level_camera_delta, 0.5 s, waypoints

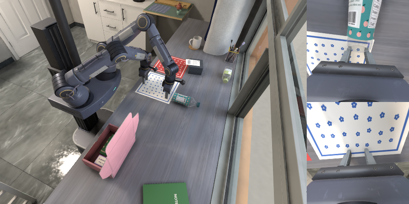R -33 878 995, 0 100 0, -41 0 -91, 41. L 132 859 828, 0 100 0, -37 0 -93, 40. Base. Camera 891, 3 75 66, 100 -4 0

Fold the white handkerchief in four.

R499502499500500500500 L527502489500500500500 B500500500
